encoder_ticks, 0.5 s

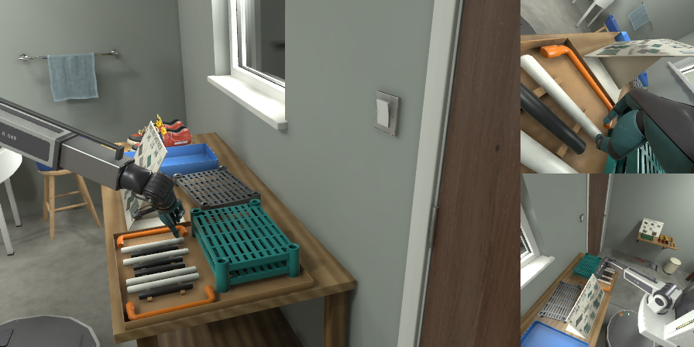R joints 28 72 160 40 -85 -140, 620 -168 51, 31 4 -95, -13 99 1, 7, tips 15 29 122, 15 66 123, 6 36 87, -8 32 78, -18 32 70. Torso joints 702. Base. Camera 618 -1507 738, 19 91 -36, 98 -21 -2
2367,2868,160,2501,1083,459,7,15,29,122,15,66,123,6,36,87,-8,32,78,-18,32,70,702,0,0,2048

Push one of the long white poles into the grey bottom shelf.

2367,2858,162,2501,1092,453,8,15,29,122,16,66,123,6,36,87,-8,32,77,-18,33,70,702,0,0,2048
